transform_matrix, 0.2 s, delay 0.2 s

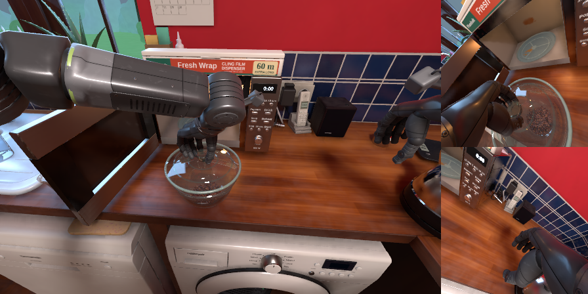R 431 -375 1141, 0 0 -100, 98 -18 1, 54, tips 15 13 124, 21 81 125, 4 82 125, -13 81 122, -28 84 109. L 492 44 1069, 0 0 -100, -81 -59 0, 29, tips 15 -25 124, 21 -69 126, 4 -69 125, -13 -64 122, -27 -66 109. Base. Head 0 34. Camera 103 -2 1390, 80 0 -60, 0 -100 0
right matrix: 0.176 0.984 0.005 0.431 0.984 -0.176 -0.002 -0.375 -0.001 0.005 -1.000 1.141; gripper: 0.054; thumb: 0.015 0.013 0.124; index: 0.021 0.081 0.125; middle: 0.004 0.082 0.125; ring: -0.013 0.081 0.122; little: -0.028 0.084 0.109
left matrix: 0.591 -0.807 -0.002 0.492 -0.807 -0.591 0.005 0.044 -0.005 -0.001 -1.000 1.069; gripper: 0.029; thumb: 0.015 -0.025 0.124; index: 0.021 -0.069 0.126; middle: 0.004 -0.069 0.125; ring: -0.013 -0.064 0.122; little: -0.027 -0.066 0.109
base: 0.000 0.000 0.000
head: 0.000 0.600

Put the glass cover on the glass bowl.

right index: 0.021 0.082 0.125; middle: 0.004 0.081 0.125; ring: -0.013 0.082 0.122
left matrix: 0.591 -0.807 -0.004 0.492 -0.807 -0.591 0.005 0.043 -0.006 0.000 -1.000 1.060; gripper: 0.014; thumb: 0.016 -0.046 0.118; index: 0.020 -0.054 0.122; middle: 0.004 -0.061 0.122; little: -0.027 -0.065 0.109
head: -0.002 0.599
